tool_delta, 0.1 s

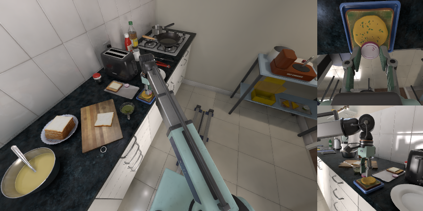R -68 592 606, 0 100 0, 45 0 89, 37. Base. Camera 669, 0 78 62, 100 0 0

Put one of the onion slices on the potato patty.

R500500512500500500499 B500500500
